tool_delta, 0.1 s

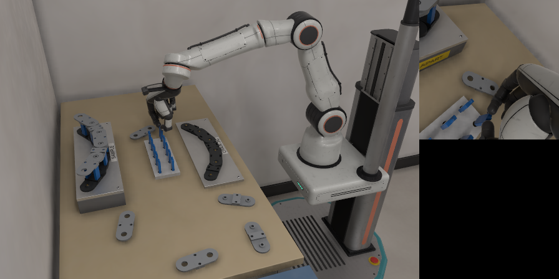R -174 768 1233, 7 99 -11, -55 13 83, 3, tips 24 48 154, 25 84 156, 9 62 95, -14 58 85, -30 58 76. Base. Camera 828, 0 55 83, 100 0 0

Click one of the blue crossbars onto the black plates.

R500499497500500500497t501507498i501494498m500500496r499501496l500501497
